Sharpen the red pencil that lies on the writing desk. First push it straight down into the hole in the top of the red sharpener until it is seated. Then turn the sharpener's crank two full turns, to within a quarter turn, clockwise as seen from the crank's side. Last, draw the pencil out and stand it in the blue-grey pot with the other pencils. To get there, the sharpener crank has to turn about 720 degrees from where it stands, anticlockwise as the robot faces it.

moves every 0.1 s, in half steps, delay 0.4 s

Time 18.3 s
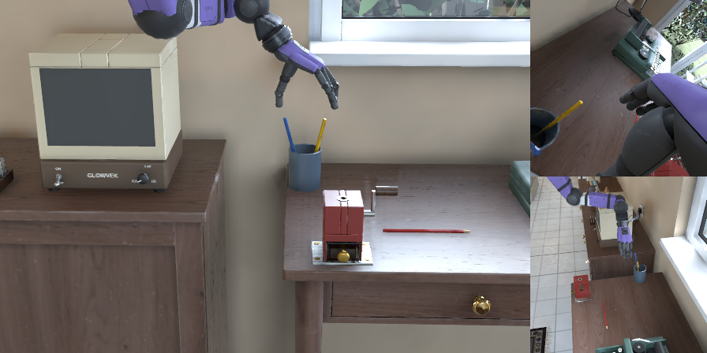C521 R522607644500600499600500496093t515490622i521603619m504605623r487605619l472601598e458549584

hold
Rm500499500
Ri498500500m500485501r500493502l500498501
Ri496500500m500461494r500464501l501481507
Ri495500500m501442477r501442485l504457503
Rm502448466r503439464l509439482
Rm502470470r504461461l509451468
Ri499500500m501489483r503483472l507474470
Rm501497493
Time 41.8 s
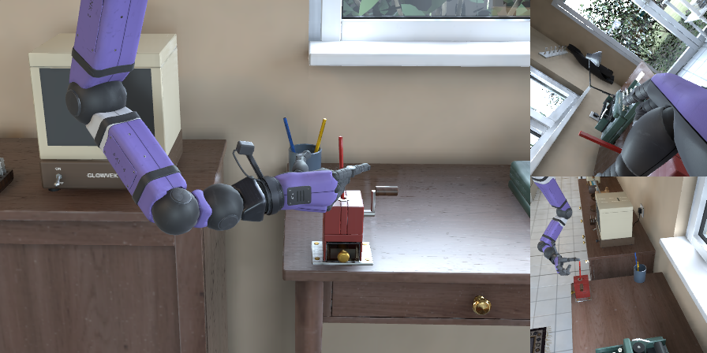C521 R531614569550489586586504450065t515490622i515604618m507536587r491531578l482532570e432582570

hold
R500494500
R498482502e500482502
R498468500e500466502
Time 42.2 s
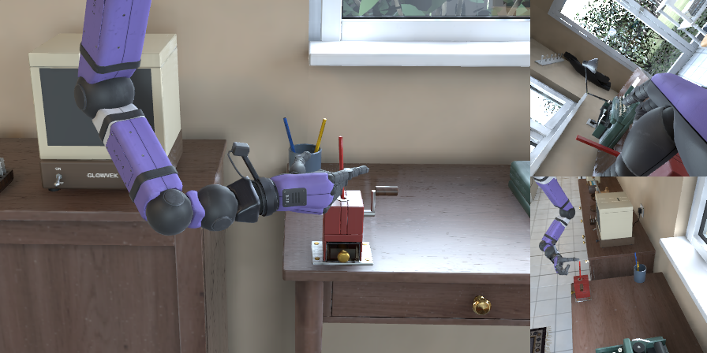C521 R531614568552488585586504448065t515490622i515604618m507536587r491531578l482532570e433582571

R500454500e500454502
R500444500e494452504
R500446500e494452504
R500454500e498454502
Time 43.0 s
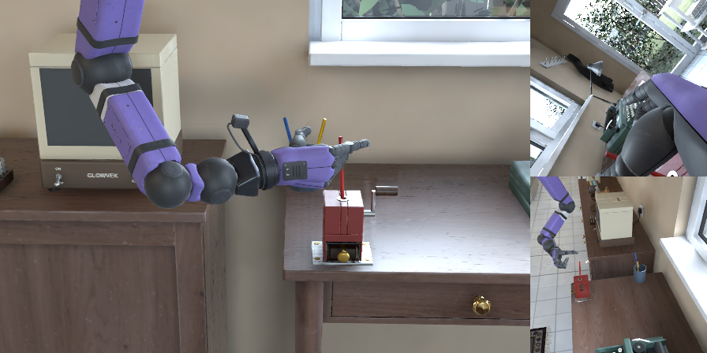C521 R531600568552488585586504449065t515490622i515604618m507536587r491531578l482532570e432570572

R500456500e500454500
R500456500e500454500
R500464500e502458498
R500478500e504468494
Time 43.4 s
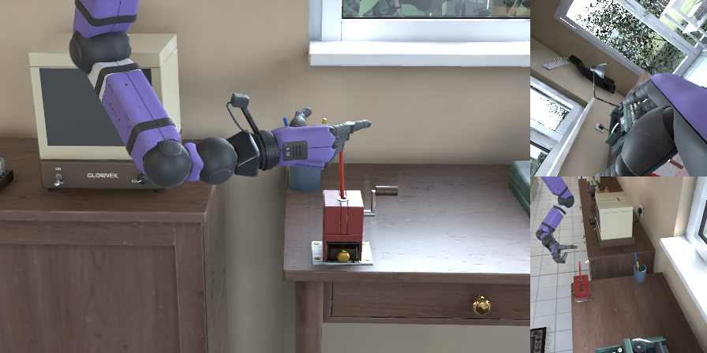C521 R531591568552488585586504448065t515490622i515604618m507536587r491531578l482532570e432561572

hold
hold
hold
R500498500
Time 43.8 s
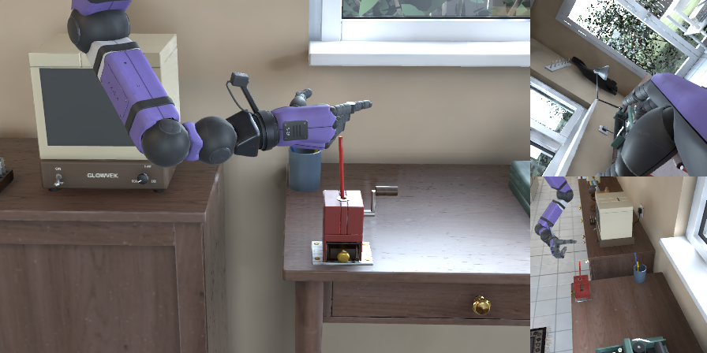C521 R531584568552488585586504448065t515490622i515604618m507536587r491531578l482532570e433553571

hold
hold
B508500500
B522500500
B536500500
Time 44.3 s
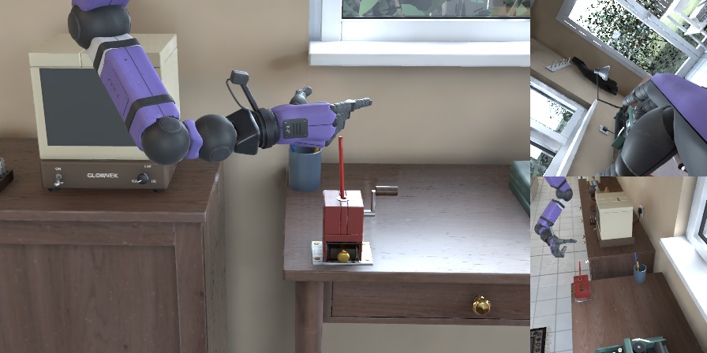C521 R531584568552488585586504449065t515490622i515604618m507536587r491531578l482532570e433552571

B539500500
B530500500
B514500500
hold
hold
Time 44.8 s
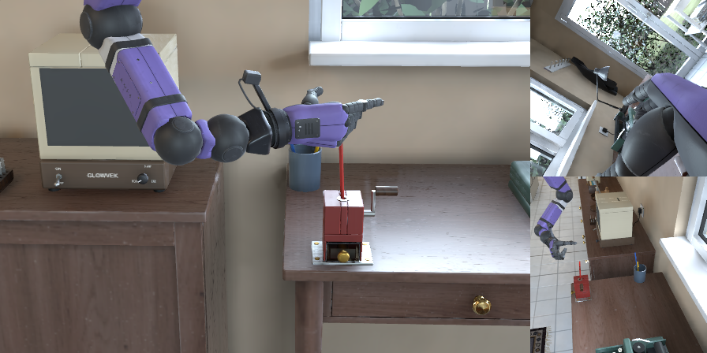C521 R540584568552488585586504448065t515490622i515604618m507536587r491531578l482532570e444552570

hold
hold
hold
hold
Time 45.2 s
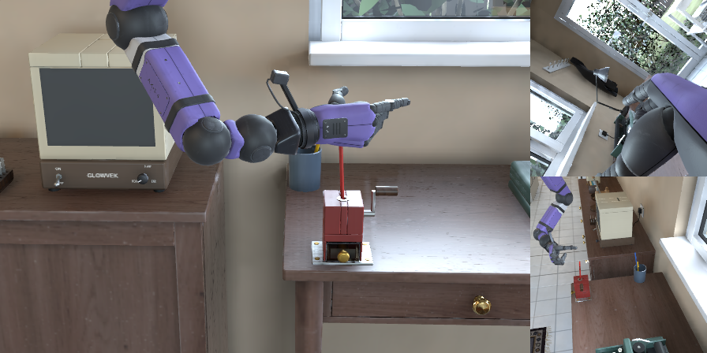C521 R546584568551488585586504449065t515490622i515604618m507536587r491531578l482532570e448552570

R504506504488492504500t500506500i500495502
R508514506476484508500t500512500i500489503
R514516506468478510500t500512500i500489503
R514516508468476510500t500512500i500490502
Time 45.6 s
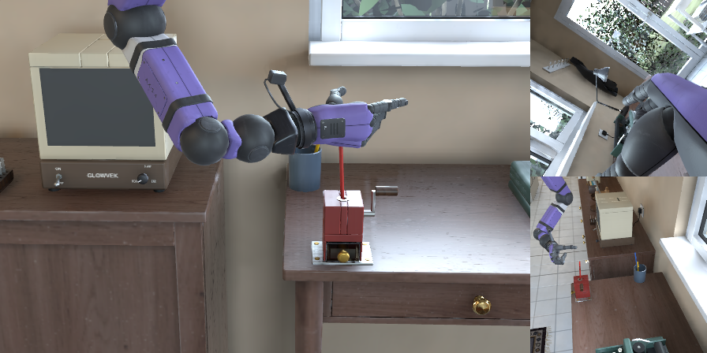C521 R546584568552488585586504449065t515490622i515604618m507536587r491531578l482532570e448552570

R512516510468474508500t500512500i500492502
R512516510468474506500t500511500i500492501
R512516510468474506500t500508500i500489501
R512516510470474504500t500505500i499485501
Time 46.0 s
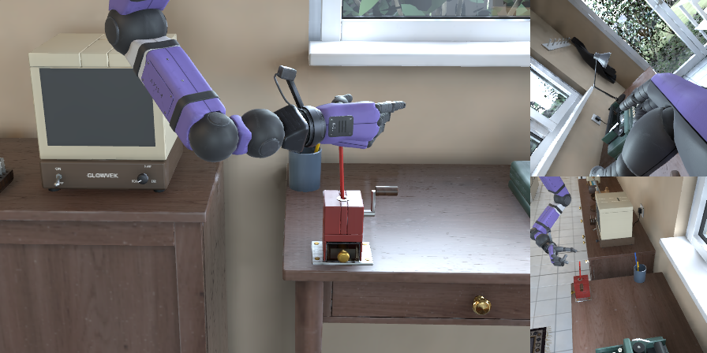C521 R547588569540507591592500460046t515503622i516592622m507536587r491531578l482532570e448555565

R512518510470474504500t500504500i500492500
R512516510468474502500t500504500i500497500
R512516510468474500500t500505500i500497500
R512516512468474500500t500498500i500495500
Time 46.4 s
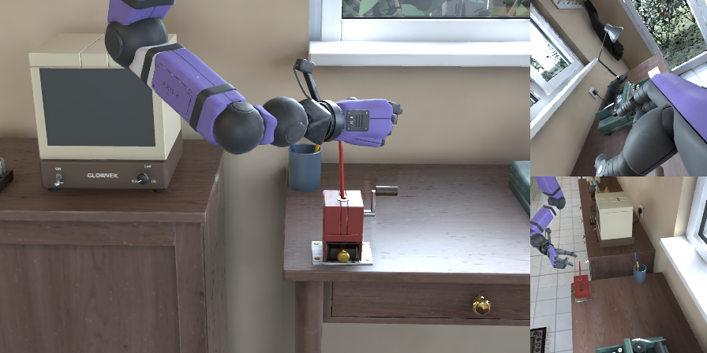C521 R549592572522528593597497478029t515514622i515579623m507536587r491531578l482532570e451558557

R512516512470474500500t500500499i500491499m500499498r500499498l500500499
R512516512470476498500t500500499i500499500m499500500r500500499l500500501
R512518512470476496500t500505500i500502500
R510518514470474496500
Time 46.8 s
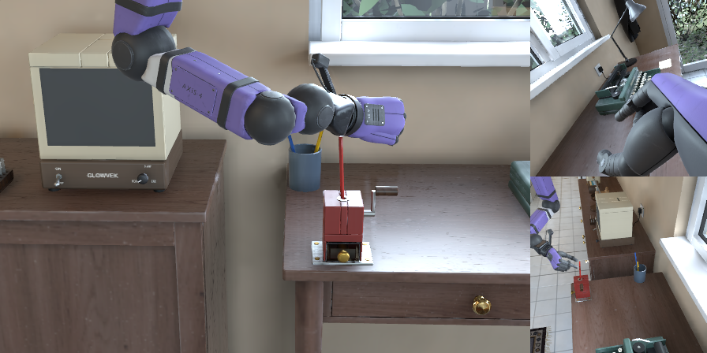C521 R551596574506548588600494497021t515519622i515573623m507536587r491531578l482532570e455560548

R510516512470474494500
R510516512470474494500t500502500i500501500
R510518512470474494500
R510518512470474494500
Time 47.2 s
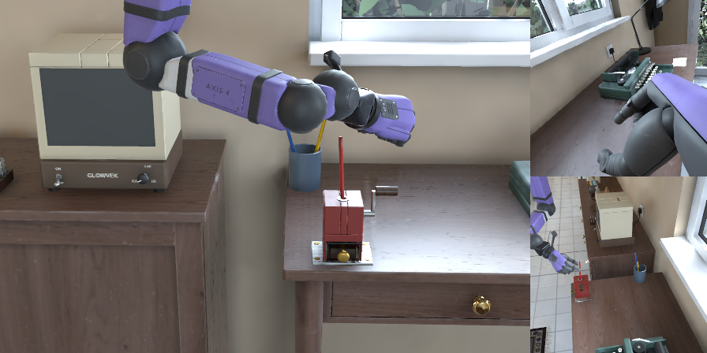C521 R552600576493565576599493516019t515521622i515572623m506536587r491532578l482532570e461562542

R510518512472472492500
R508520514472472492500
R510520514472470492500
R506518514472470492500
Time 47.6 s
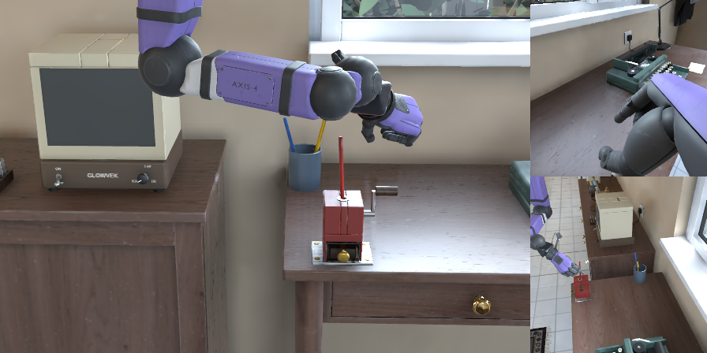C521 R554604578484579558594493535017t515522622i515573623m506536587r491532578l482532570e467563538

R508518512472470492500
R506520512472470492500
R506516510478474494500
R504512508484482496500
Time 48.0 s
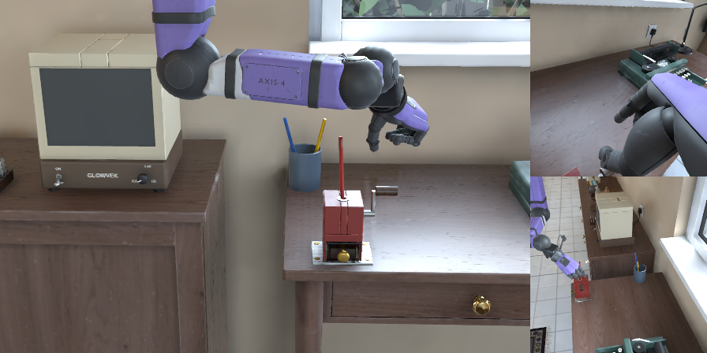C521 R555609580479590538584497554017t515522622i515573623m506536587r491532578l482532570e475563535

R502506504492490498500
R500502502
hold
hold
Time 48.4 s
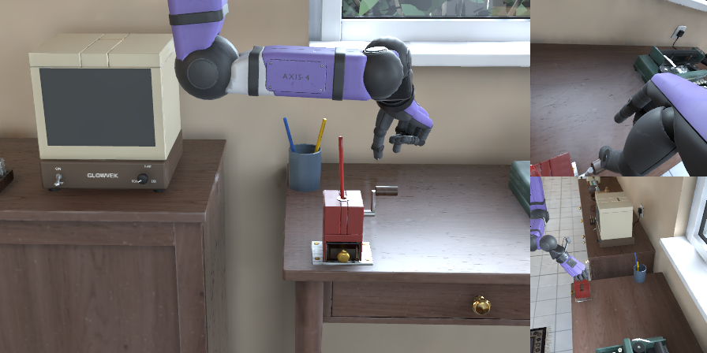C521 R556612581478596520573502568017t515522622i515573623m506536587r491532578l482532570e481563535

hold
R502504502494494498500
R502508504488488498500
R504510506486484498500
R502512506486482498500
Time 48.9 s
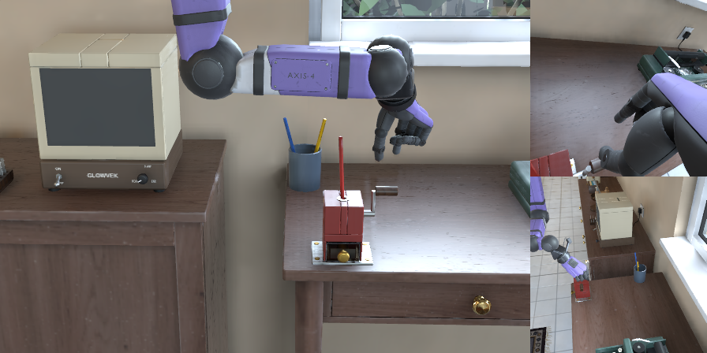C521 R556613581478596518572503570017t515522622i515573623m506536587r491532578l482532570e481563535

R502512506486482496500
R502510506486482496500
R502510504486482498500
R502512504488482498500
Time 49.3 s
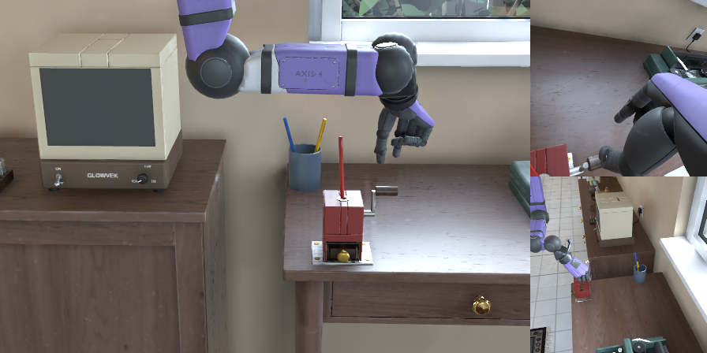C521 R557615582479597508565508576017t515522622i515573623m506536587r491532578l482532570e485562535

R502512504486482498500
R502512504486482498500
R502510504486482500500
R500512502486482500500
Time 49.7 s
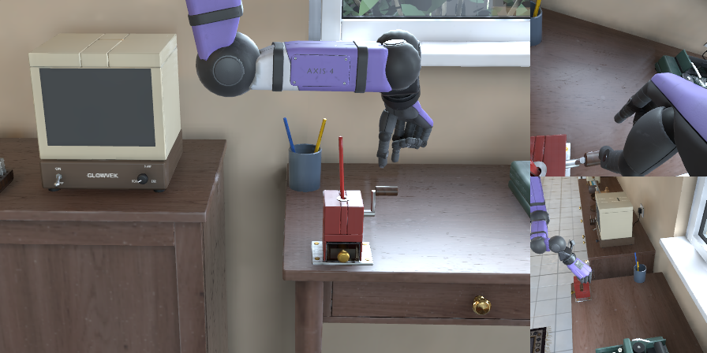C521 R557617582480598497556513582017t515522622i515573623m506536587r491532578l482532570e488562536

R500512502486482500500
R498512502488482500500
R500510500488482498500
R498512498486482500500
